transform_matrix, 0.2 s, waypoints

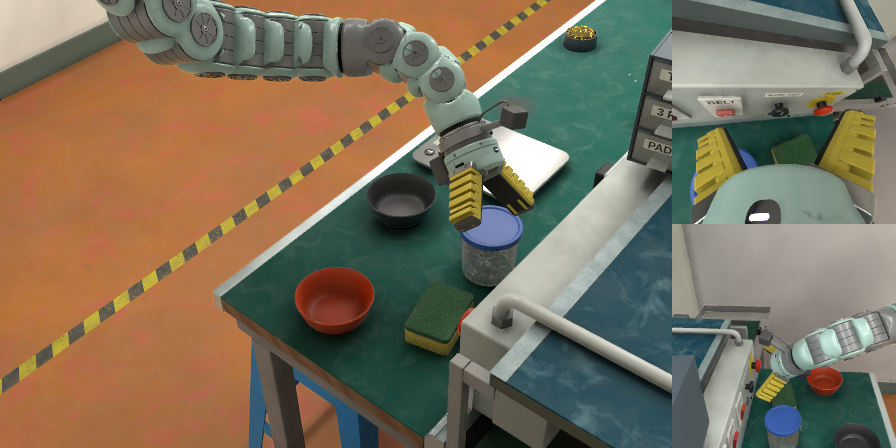R 474 393 919, 76 16 -63, 49 -78 39, 87. Camera 1172 78 1586, -74 12 -66, 21 98 -7
matrix: 0.429 0.493 0.757 0.474 0.610 -0.776 0.160 0.393 0.666 0.393 -0.634 0.919; gripper: 0.087

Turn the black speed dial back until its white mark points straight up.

matrix: 0.427 0.490 0.760 0.472 0.609 -0.777 0.158 0.394 0.668 0.395 -0.631 0.927; gripper: 0.086
